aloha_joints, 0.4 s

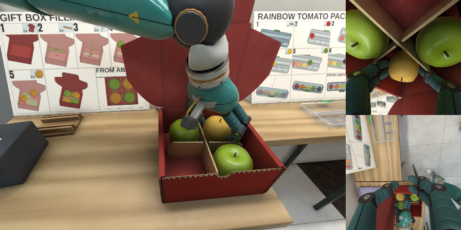R joints 92 63 -65 101 94 -90 -147, 496 -187 254, 9 5 -99, -90 -42 -10, 20, tips 0 -19 146, 12 18 147, -12 18 147. L joints 77 41 -80 110 -129 67 160, 454 18 55, 33 -21 -92, 38 92 -8, 61, tips 0 41 145, 12 -37 146, -12 -38 147. Torso joints 470. Base. Head 20 37. Camera 189 30 275, 75 27 -61, 34 -94 0
[1.344, 0.721, -1.391, 1.918, -2.260, 1.172, 2.798, 0.49, 0.000, 0.041, 0.145, 0.012, -0.037, 0.146, -0.012, -0.038, 0.147, 1.607, 1.105, -1.133, 1.761, 1.635, -1.574, -2.559, 0.16, 0.000, -0.019, 0.146, 0.012, 0.018, 0.147, -0.012, 0.018, 0.147, 0.470, 0.000, 0.000, 0.000, 0.350, 0.650]

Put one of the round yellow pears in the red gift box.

[1.357, 0.728, -1.380, 1.933, -2.246, 1.188, 2.800, 0.52, 0.000, 0.042, 0.145, 0.012, -0.039, 0.146, -0.012, -0.041, 0.147, 1.608, 1.106, -1.132, 1.762, 1.635, -1.574, -2.559, 0.16, 0.000, -0.020, 0.145, 0.012, 0.018, 0.147, -0.012, 0.018, 0.147, 0.470, 0.000, 0.000, 0.000, 0.349, 0.648]
